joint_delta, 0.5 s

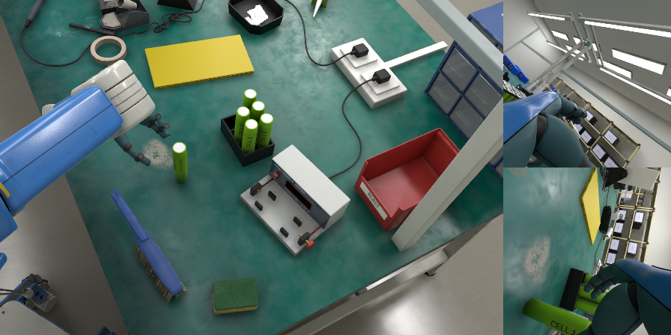R joints 81 21 -122 88 38 -90 83, 562 -170 115, 9 -81 -58, 99 12 -1, 70, tips 15 5 125, 21 90 125, 4 89 125. L joints -20 23 -15 118 27 14 72, 480 163 305, 61 -78 15, -74 -62 -26, 96, tips 15 12 123, 21 -106 124, 4 -106 125. Torso joints 718. Base. Camera 51 -614 1104, 50 19 -85, 48 -87 9

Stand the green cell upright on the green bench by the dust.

R545492533574549432513501t500499500i500500500m500500500 L501499500500500499500500 B500500500
